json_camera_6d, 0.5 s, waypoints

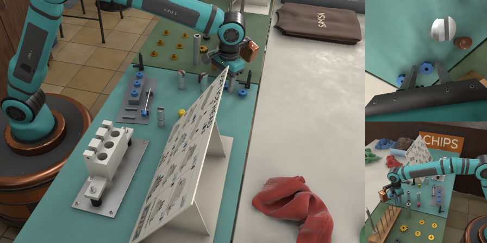R 151 -131 1209, -1 71 70, -61 -56 56, 46. Camera 1572, 0 -71 -70
{"arm": {"position": [0.151, -0.131, 1.209], "rotation": [-0.790, 0.425, -0.442, -0.613, -0.556, 0.561], "gripper": 0.046}}

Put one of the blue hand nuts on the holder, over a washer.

{"arm": {"position": [0.151, -0.130, 1.209], "rotation": [-0.790, 0.429, -0.438, -0.613, -0.555, 0.562], "gripper": 0.006}}
